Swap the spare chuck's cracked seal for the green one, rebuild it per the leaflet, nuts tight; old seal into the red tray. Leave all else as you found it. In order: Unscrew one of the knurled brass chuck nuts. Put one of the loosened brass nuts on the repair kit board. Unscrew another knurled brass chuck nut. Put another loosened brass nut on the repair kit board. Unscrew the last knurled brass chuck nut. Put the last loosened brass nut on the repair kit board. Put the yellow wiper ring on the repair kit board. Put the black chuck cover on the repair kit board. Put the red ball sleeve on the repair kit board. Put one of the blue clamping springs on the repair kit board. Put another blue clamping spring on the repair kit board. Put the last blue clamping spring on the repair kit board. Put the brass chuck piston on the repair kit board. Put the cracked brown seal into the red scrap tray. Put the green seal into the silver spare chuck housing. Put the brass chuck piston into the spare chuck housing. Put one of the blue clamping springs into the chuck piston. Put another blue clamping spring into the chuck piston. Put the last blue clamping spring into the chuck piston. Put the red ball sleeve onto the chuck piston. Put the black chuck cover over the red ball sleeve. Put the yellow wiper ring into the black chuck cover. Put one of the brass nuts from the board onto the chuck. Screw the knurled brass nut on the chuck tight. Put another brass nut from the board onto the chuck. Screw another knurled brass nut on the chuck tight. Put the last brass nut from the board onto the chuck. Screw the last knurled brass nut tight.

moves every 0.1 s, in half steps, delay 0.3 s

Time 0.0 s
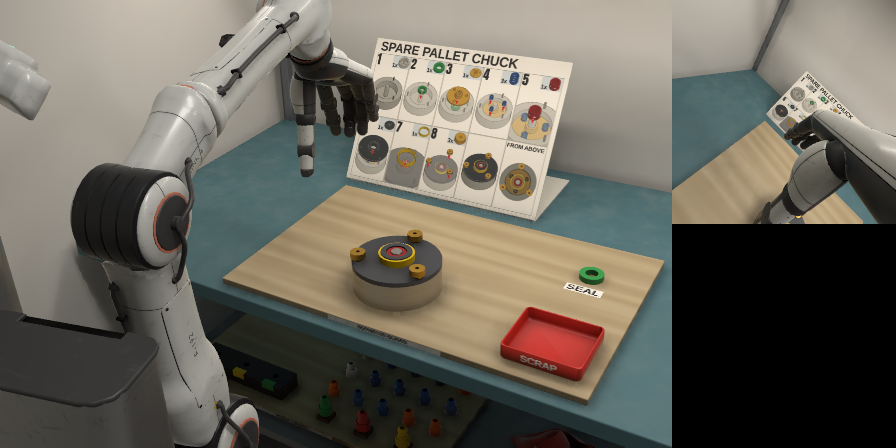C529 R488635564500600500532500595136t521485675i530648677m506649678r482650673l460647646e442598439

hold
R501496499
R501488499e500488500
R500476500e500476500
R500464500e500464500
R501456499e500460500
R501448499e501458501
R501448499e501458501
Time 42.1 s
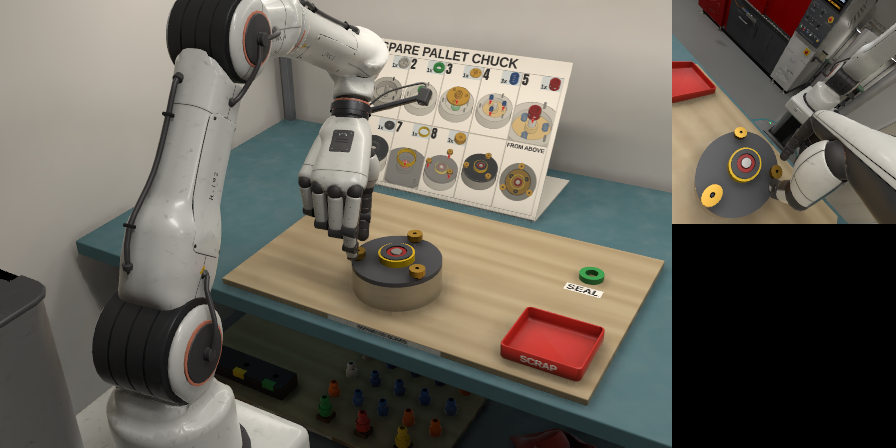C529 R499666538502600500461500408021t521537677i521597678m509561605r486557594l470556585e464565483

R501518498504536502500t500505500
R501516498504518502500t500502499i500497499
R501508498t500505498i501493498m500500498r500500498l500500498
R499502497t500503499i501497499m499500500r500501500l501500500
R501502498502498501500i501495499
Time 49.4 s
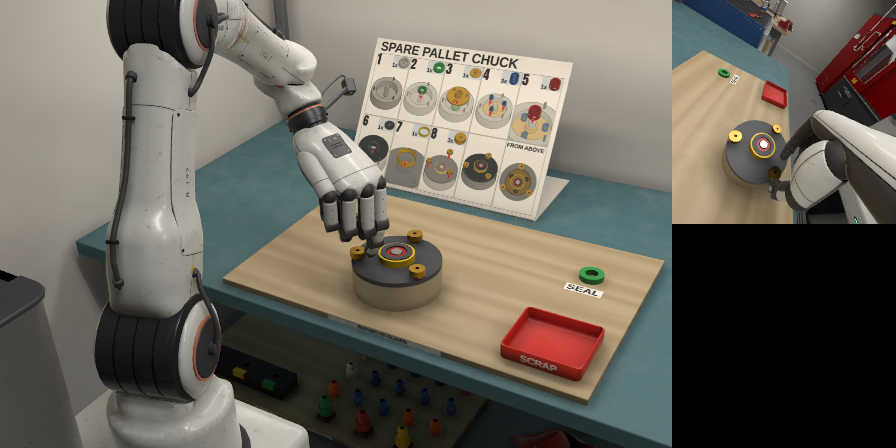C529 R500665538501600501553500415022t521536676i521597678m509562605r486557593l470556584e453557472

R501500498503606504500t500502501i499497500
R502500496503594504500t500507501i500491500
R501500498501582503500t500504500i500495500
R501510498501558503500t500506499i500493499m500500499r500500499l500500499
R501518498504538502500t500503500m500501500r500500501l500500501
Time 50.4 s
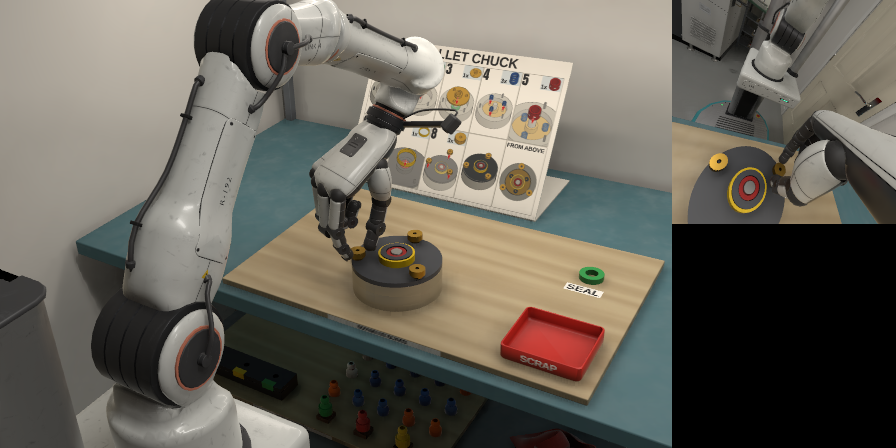C529 R500669538500600499417499444010t521544677i522588678m509562605r486557594l469556585e472566482

R499498497501484498500m501500495r500500496l501501496
R498498499501472498500t501506498m500500495r500500496l501501496
R498498499500462500500t500507498i501493498m500500495r500500496l501501496
R501498498500448500500m500500496r500501496l500501497
R499498497500438500500m500500496r500501496l500500497
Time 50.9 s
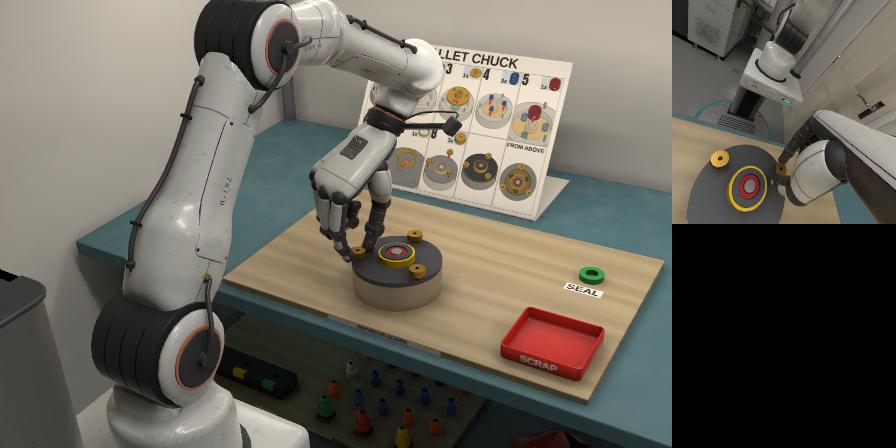C529 R500669538500600500421500439007t522546676i522587678m509562601r486557590l470556581e472566482

R499498497498434499500m500500496r500501496l500501497
R499498497498432499500
R499498497498430499500m500500496r499501497l500501497
R499498497499430497500
R499498497499430497500m500501497r499502498l500501498
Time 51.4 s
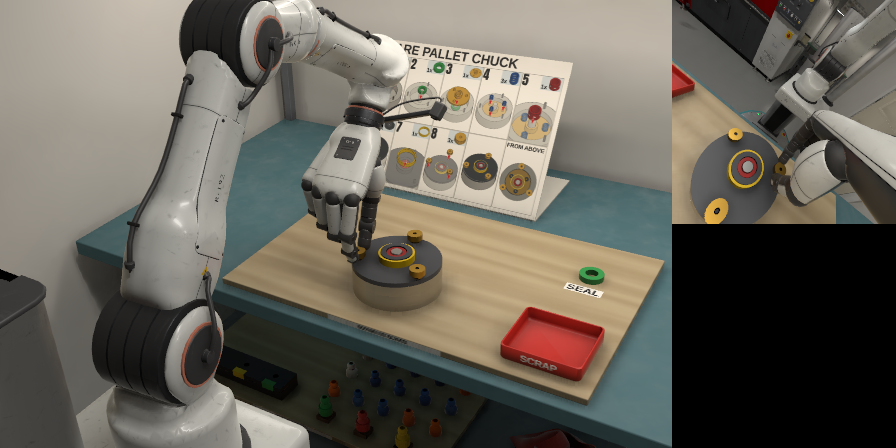C529 R500669538499600501460500408008t522545676i522587678m509562594r486558583l470557576e466566484

R498498495499432497500
R500498496498432499500
R500496496500432500500m500501499r500502499
R500498496501432498500
R498498495501432498500
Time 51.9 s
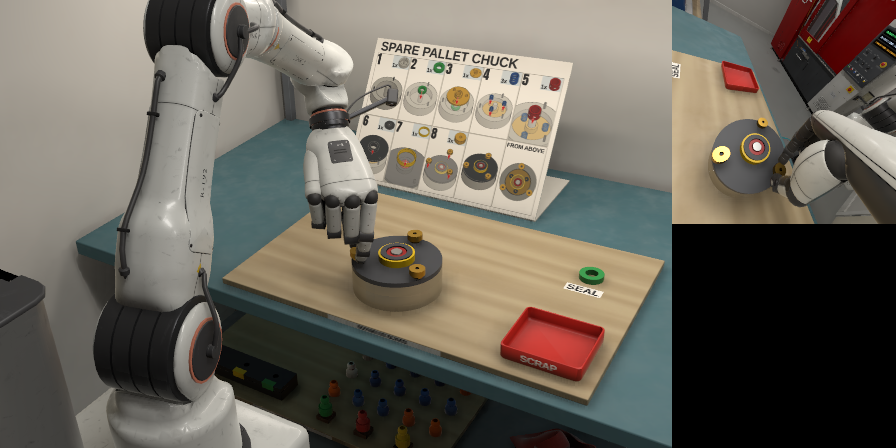C529 R500669538500600500525500403008t522545676i522586677m509563590r486559580l469559572e457561480

R500496496501432498500
R501498494501432498500
R501498494501432498500
R501498494500432500500
R501498494500432500500
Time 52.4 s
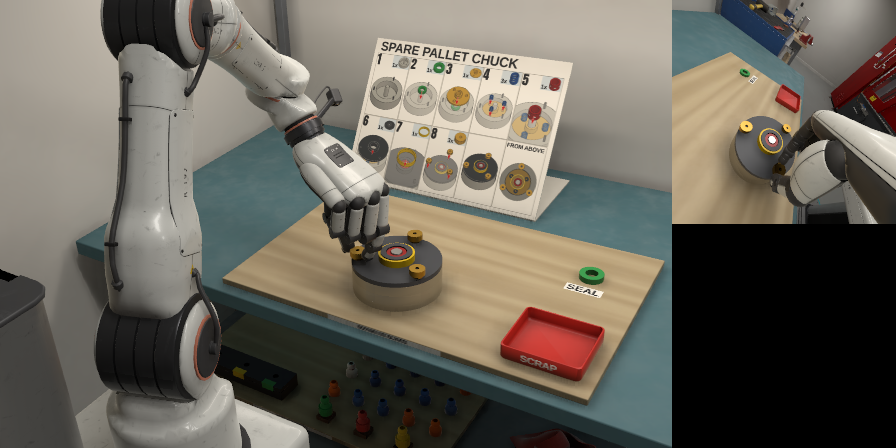C529 R500669538499600500579501439009t523545676i522586677m509564589r486561579l469559572e450554467

R501498494503430499500
R501498494503432499500
R501496494503432499500
R503498495502434501500
R503498495502434501500
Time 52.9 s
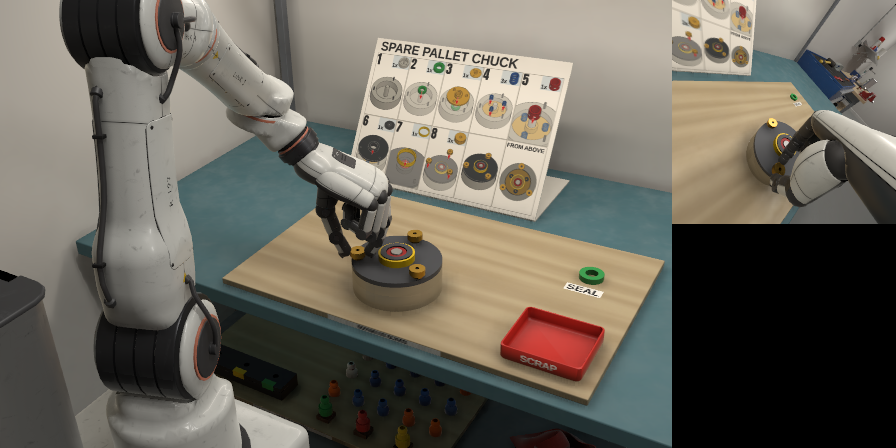C529 R500669538500600499600500500009t523545676i522586677m509564589r486561579l469559572e446550449

R503498495502444501500
R503498495504456500500t497508498
R503498495504470500500
R503498495502480501500
R502494496502490501500
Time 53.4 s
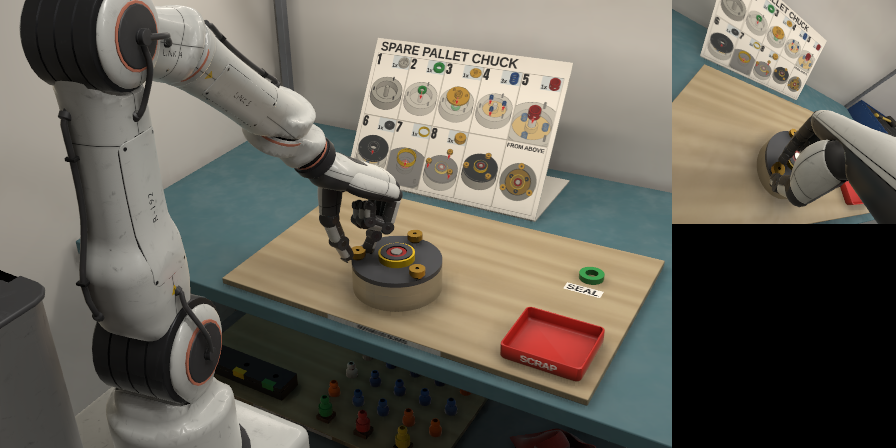C529 R500669538500600498582501558008t523545676i522586677m509564589r486561579l469559572e442549435

R504492497
hold
hold
Rt500505499
R501498498t501502500i501497499m500500501r500500501l500500501
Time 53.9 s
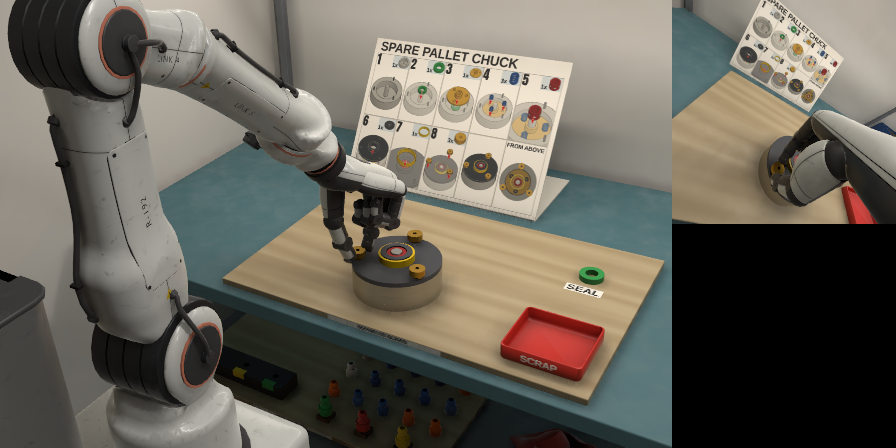C529 R500669538500600500570500571008t522546676i522587678m509564589r486561579l469559572e441549433

Rt501501500i500498500m500499504r500499503l501499503
R499490497m500499505r500498504l501499504
R498480499m500499505l501499503
R492472502500504500500t501502500r500499502l501499502
R481472505500510500500t501503500i500497500
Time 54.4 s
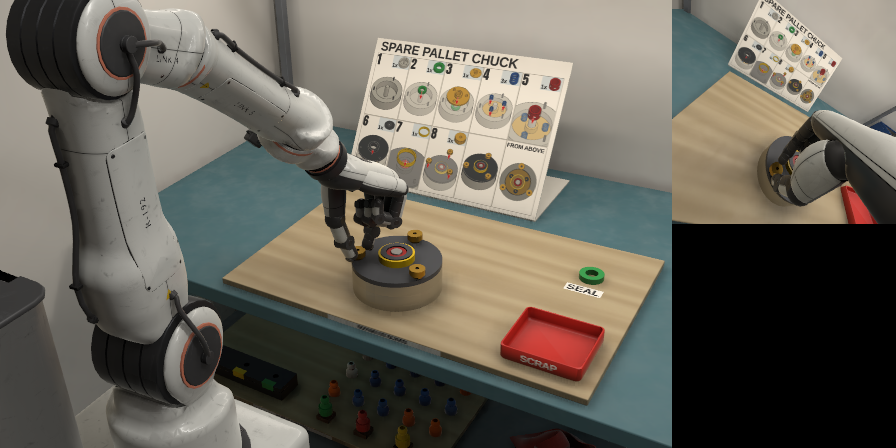C529 R500668538500600500571500571008t520546676i522587678m510563591r486560582l469558574e441549433

R469478510500514500500t501499501i500501501m499499511r500498510l501498509
R477490508497510501500t501500500i500499500m499499510r500498509l500498508
R491498504497504501500t500498500i500502500l500499505
Rt500499500m500501502l500500501
hold
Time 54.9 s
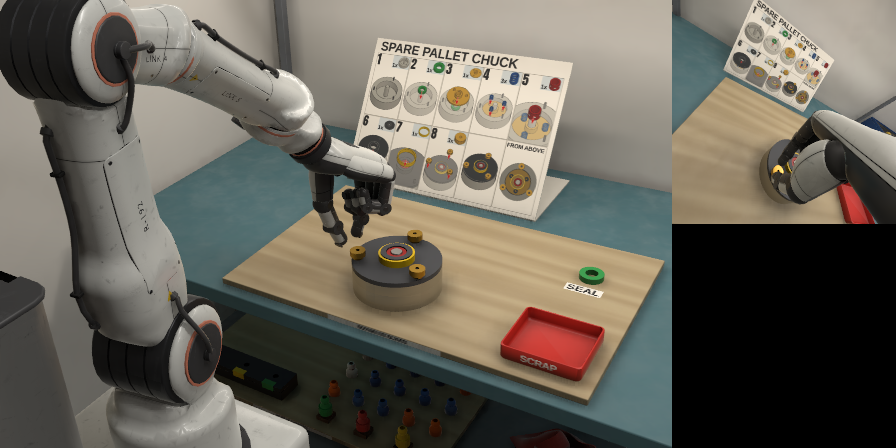C529 R496662539500600501576499565003t521548676i522584678m509561601r486557590l470556581e439549429

Rt500498500i499503500
R504498493t500492500i499508500
R509498487t500490500i499511500
R518496476
R527496467
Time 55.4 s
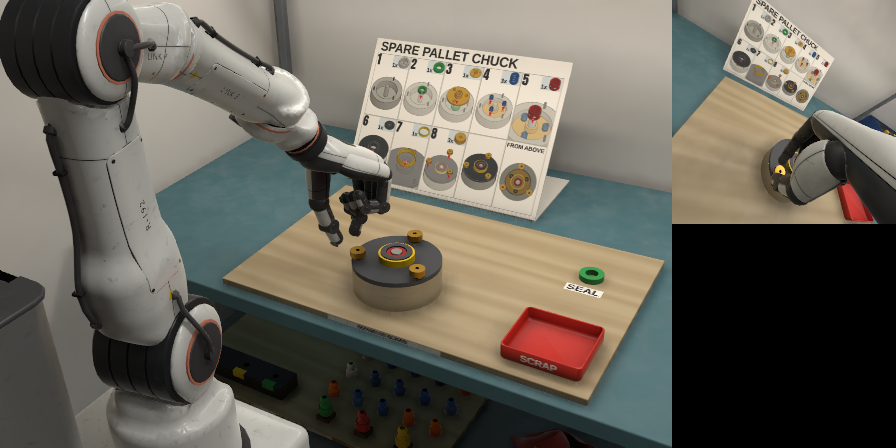C529 R495662539500600499576500564007t521546676i522587678m509562605r486557593l470555584e440549429

R526494469
R517496477
R510498485
hold
hold
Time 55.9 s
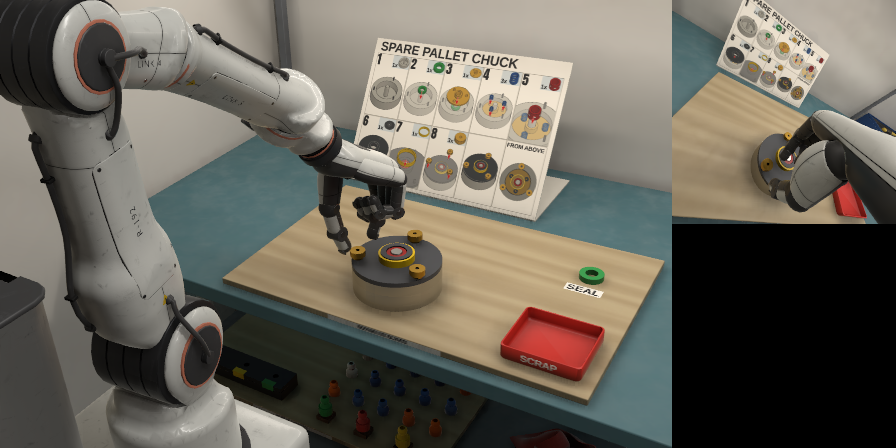C529 R501661533500600500576500565021t521537676i522596678m509562605r486557593l470555584e437550426

hold
hold
hold
R500500500
hold
hold
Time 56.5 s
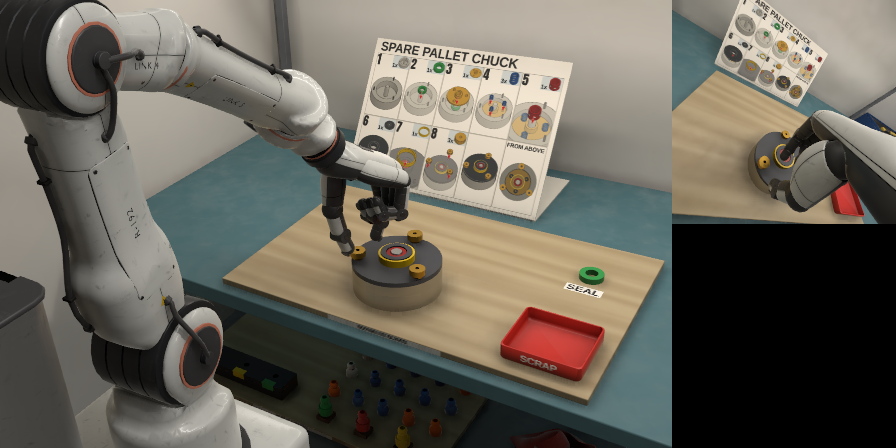C529 R502661532500600500576500564021t521537676i522596678m509562605r486557593l470555584e437550425

R500498500503508499500
R499498502502520501500
R498500504500536500500
R499502506498552499500
R498502508498566499500
R497500510500572500500
R496500511498576499500
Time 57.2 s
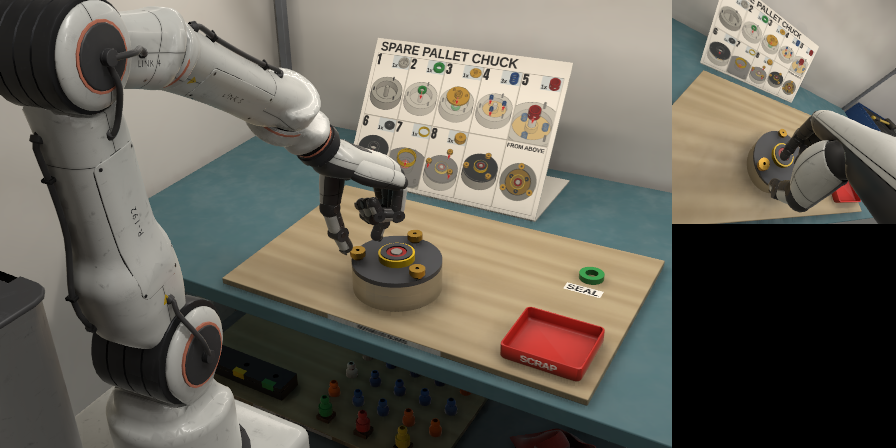C529 R501661532499600500585500552021t521537676i522597678m509562605r486557593l470555584e438550426

R497502510498574499500
R496504511497576501500
R495504509497574501500
R497502510497570501500
R496502507499562502500
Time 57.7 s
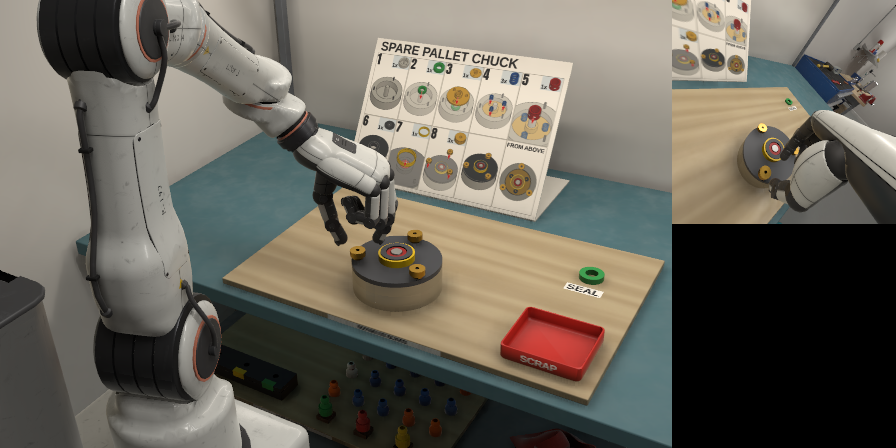C529 R501661535501600501599500488021t521537676i522597678m509562605r486557593l470555584e445549444

R497504505498552504500
R498504504499544502500
R500504504499540502500
R498506504499536502500
R499512502499528502500
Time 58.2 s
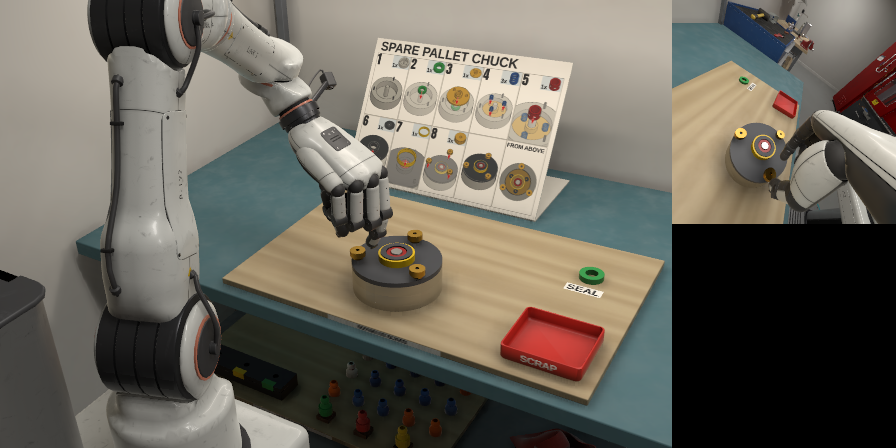C529 R499662537501600501574500433021t521537676i522597678m509562605r486557593l470555584e449553464

R500514500500518500500
R500508500502508501500
hold
hold
hold
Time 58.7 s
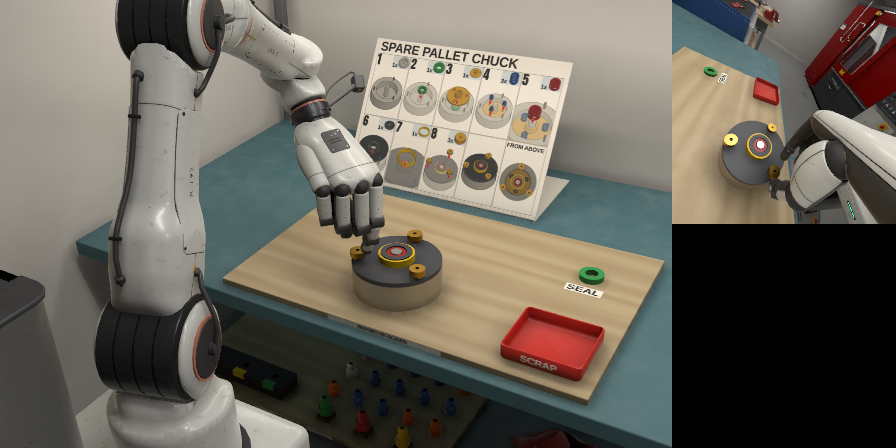C529 R499664538501600500551499414021t521537676i522597678m509562605r486557593l470555584e453557474

hold
R500498496
hold
hold
hold
R500506496
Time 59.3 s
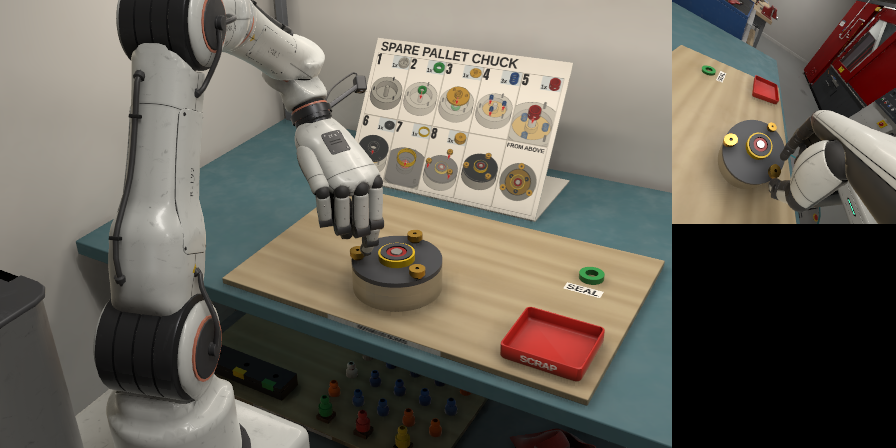C529 R499665538500600501550500414021t521537676i522597678m509562605r486557593l470555584e453557473

R501514494
R500518496
R499516497500500500500
R499514497
R499510497
R501504498500500500500
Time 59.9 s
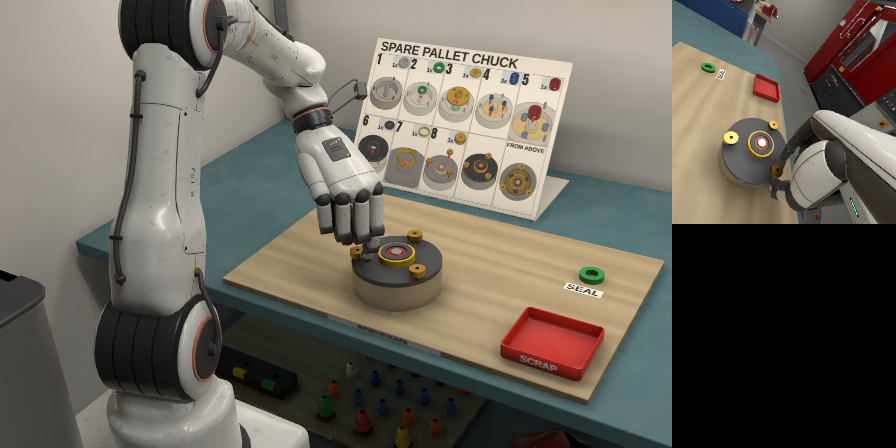C529 R499668538500600500550500414021t521537676i522597678m509562605r486557593l470555584e453558474

hold
hold
Rt500503500i500498500
Rt500508500i500493500
R499498497t500503500i500495500
Rt500503499i500497499m500500499r500500499l500500499
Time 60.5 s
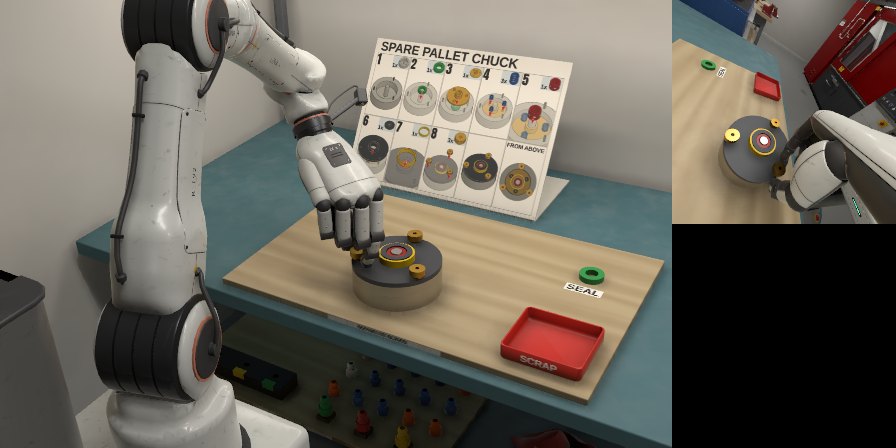C529 R499670538500600500550500414021t521537676i522597678m509562605r486557593l470555584e454558475

Rt500500501i500499500m500499500r500500501l500500501
Rt500502501i500497501
Rt500502501i500498501m500500501l501500501
Rt500505500i500495500
Rt500505499i500496499m500500499r500500499l501500499
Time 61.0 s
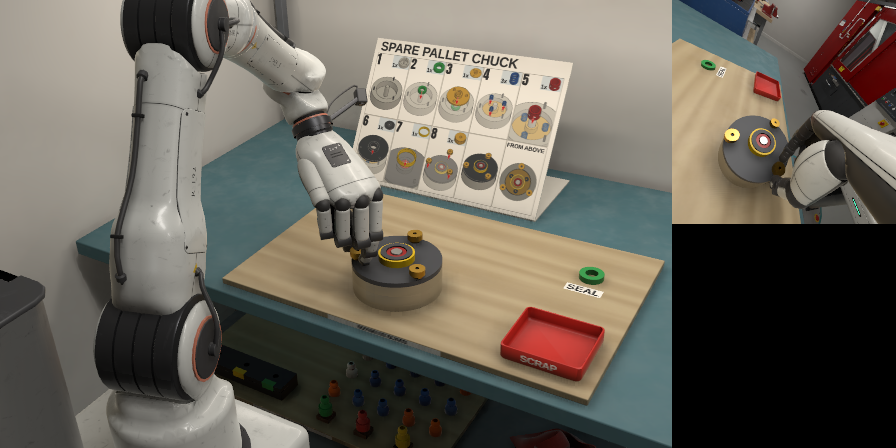C529 R499670538500600500550500414013t521542676i522591678m509562605r486557593l469555584e454558475

Rt501508498i501493498m500500496r500500496l500500497
Rt501508498i501493498m500499495l501500496
Rt501509498i501492498m500500495r500500496l501501496
Rm500500495r500500496l501501496
Rm500500495r500500496l501501496
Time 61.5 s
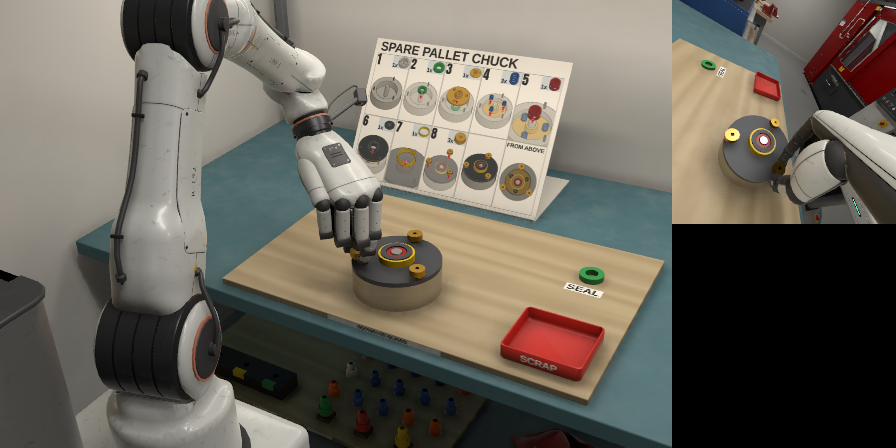C529 R499670538500600500550500414008t522545677i522587678m509562603r486557592l470555583e454558475

Rt501510498m500500496r500501496l500501497
Rm500500496r500501496l500501497
Rm500500496r499501496l500501497
Rm500500496r499501496l500501497
Rt501508497i501494498m500501496l500501497
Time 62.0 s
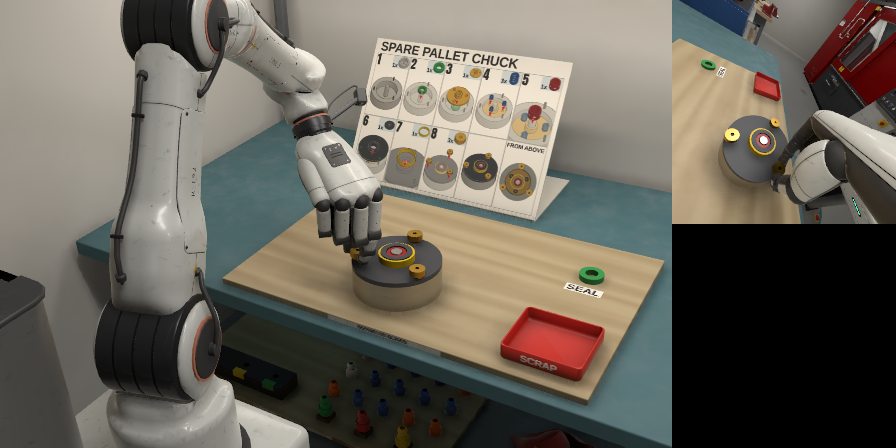C529 R499670538500600500550500414007t522545677i522586678m509562596r487557585l470557577e454558475

Rt500507498r500502498l500501498
Rt500506498i500495498m500501499r500502499l500501500
R501498498500498500500t501509498i501492498
R501498498500492500500t501510498r499502499
R501498498500484500500m499501499l500500499
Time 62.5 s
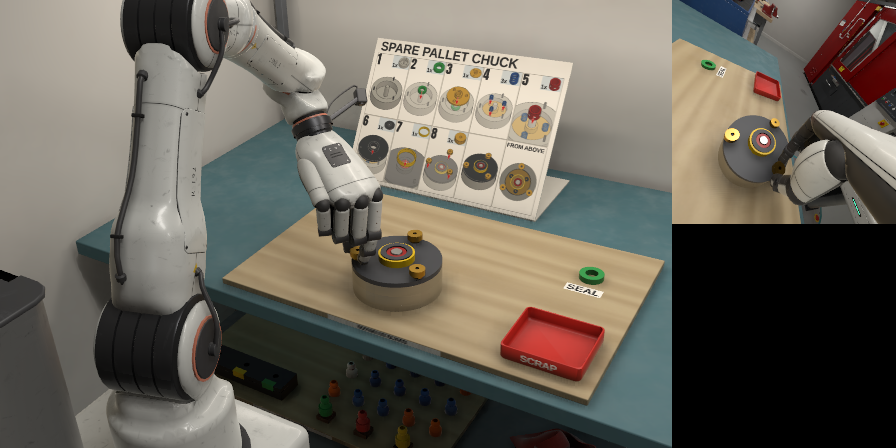C529 R499670538500600500550500414008t521545677i522587678m510563590r486559581l469559573e454558475

R501498498500472500500
R501498498500460500500
R502498496500446500500
R500498496500436500500
R500496496503430499500
